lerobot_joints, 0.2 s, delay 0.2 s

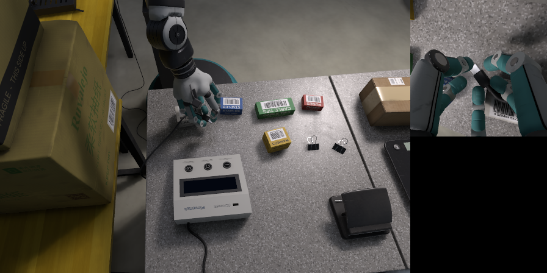R joints 101 44 97 43 31 88, 30 -621 57, 30 -29 -91, -65 64 -42, 32, tips 0 -25 146, 23 -8 147, 15 19 146, -14 19 147, -23 -8 147. Torso joints 756. Camera 0 -1020 683, 3 47 -88, 100 -9 -1
{"j1.pos": 101.0, "j2.pos": 44.3, "j3.pos": 97.3, "j4.pos": 42.8, "j5.pos": 31.4, "j6.pos": 87.8, "grip.pos": 20, "thumb_x.pos": 0.0, "thumb_y.pos": -24.5, "thumb_z.pos": 146.4, "index_x.pos": 23.4, "index_y.pos": -7.8, "index_z.pos": 147.1, "middle_x.pos": 14.7, "middle_y.pos": 18.7, "middle_z.pos": 146.4, "ring_x.pos": -14.3, "ring_y.pos": 19.0, "ring_z.pos": 146.7, "little_x.pos": -23.3, "little_y.pos": -7.5, "little_z.pos": 146.7, "t1.pos": 755.8}

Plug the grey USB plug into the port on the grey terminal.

{"j1.pos": 100.9, "j2.pos": 45.2, "j3.pos": 97.0, "j4.pos": 43.4, "j5.pos": 30.9, "j6.pos": 87.1, "grip.pos": 19, "thumb_x.pos": 0.0, "thumb_y.pos": -24.6, "thumb_z.pos": 146.4, "index_x.pos": 23.3, "index_y.pos": -7.8, "index_z.pos": 147.1, "middle_x.pos": 11.8, "middle_y.pos": 19.0, "middle_z.pos": 145.9, "ring_x.pos": -12.1, "ring_y.pos": 19.1, "ring_z.pos": 145.3, "little_x.pos": -23.7, "little_y.pos": -7.5, "little_z.pos": 146.4, "t1.pos": 755.7}
